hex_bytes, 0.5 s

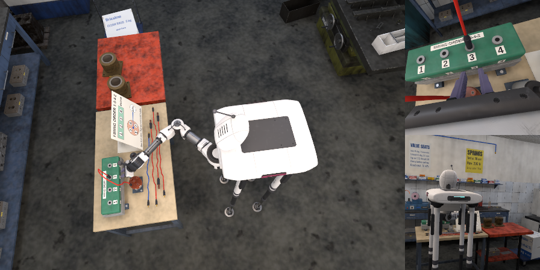R -618 1833 551, -65 75 -9, -13 1 99, 27. Base. Camera 2018, -3 91 42, 100 3 0

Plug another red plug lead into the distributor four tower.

69E7146D761D4FFACBC23800800800
